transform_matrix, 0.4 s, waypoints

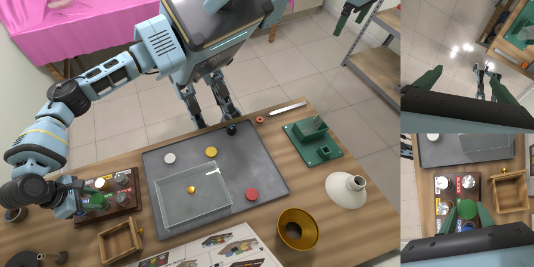R 372 -679 112, 4 34 -94, 99 -13 0, 44. L 395 366 281, 0 0 -100, 0 -100 0, 110. Base. Camera 733 -456 769, -47 24 -85, 55 83 -8
right matrix: 0.119 0.992 0.044 0.372 0.933 -0.127 0.337 -0.679 0.340 0.001 -0.941 0.112; gripper: 0.044
left matrix: 1.000 0.000 0.000 0.395 0.000 -1.000 0.000 0.366 0.000 0.000 -1.000 0.281; gripper: 0.110
base: 0.000 0.000 0.000

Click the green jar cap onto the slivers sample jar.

right matrix: 0.119 0.992 0.045 0.372 0.934 -0.128 0.333 -0.681 0.336 0.002 -0.942 0.101; gripper: 0.030
